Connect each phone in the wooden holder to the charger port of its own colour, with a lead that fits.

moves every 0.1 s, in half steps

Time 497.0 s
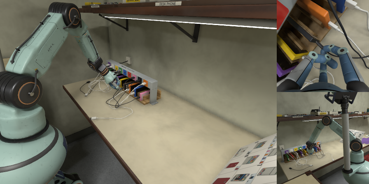C528 R468624501561579511445551434014t500529603i505506643m495505643e420506443

hold
R520506517
R523506520
hold
hold
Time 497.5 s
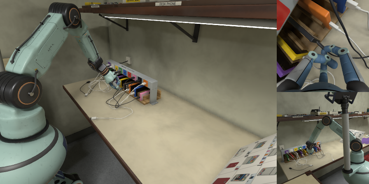C528 R468624501561579510445551434016t500529603i505509643m495507643e420506443

hold
hold
R523506517
R526506519
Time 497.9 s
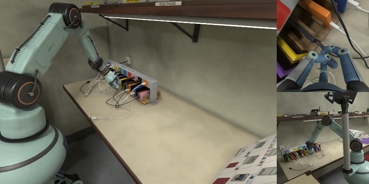C528 R469624502561579510445551434017t500529603i504510643m494507643e420507443

hold
hold
hold
R523506517
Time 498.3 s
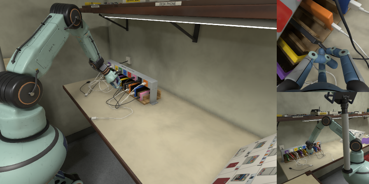C528 R470624502561579510445551434017t500529603i501515641m494499642e420507443

R521504515m517495490
R521504515m518493488
hold
hold
R513506510
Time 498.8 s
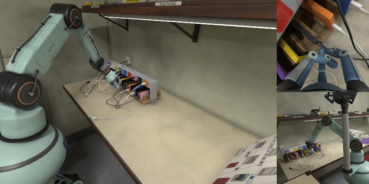C528 R470624503560579510445550433018t500529603i500516641m494499642e421507443

R509508506
R504508501
R500506497501500499500
R497506494
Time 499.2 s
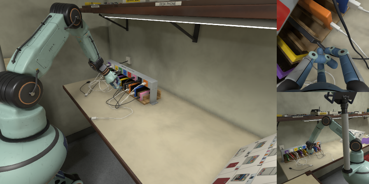C528 R469625502561579511446551433016t500529603i500511641m494494641e420507443

R494506494
R491506492
R490504490
R493502493i488492492
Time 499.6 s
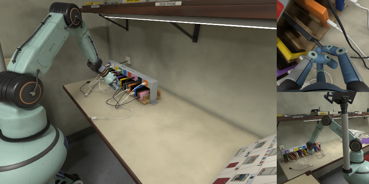C528 R467626500561579511446551433013t500529603i502502641m495490640e419506443

Ri487493491
hold
hold
Ri506504504m493504505
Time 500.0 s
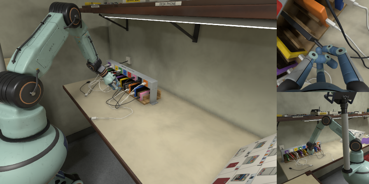C528 R467626500561579511446551433013t500529603i502502641m495490640e419506443

Ri517510505m481510507
Ri516509503
Ri515508501m482509504
Ri516510502m496502501
